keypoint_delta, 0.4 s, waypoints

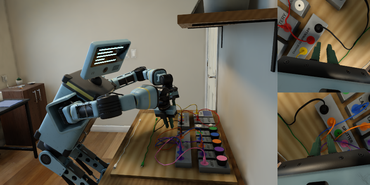R 143 503 1183, 23 95 20, 85 -9 -52, 19. L 198 505 1447, 15 95 -28, -97 9 -22, 19. Base. Camera 631, -1 25 97, 100 6 0

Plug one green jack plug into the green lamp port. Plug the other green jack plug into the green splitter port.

R448487482451508402456507413 L442482469488510609490508596 B500500500
